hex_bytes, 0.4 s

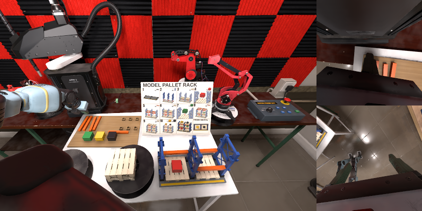R 472 287 -59, 1 100 0, 89 -1 -45, 110. L -464 556 590, 0 92 40, 100 3 -7, 0. Base. Head 27 40. Camera 600, 0 64 77, 100 0 0

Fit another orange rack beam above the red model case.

80080080080080080000077584F8947E8864788FFF800800800800800
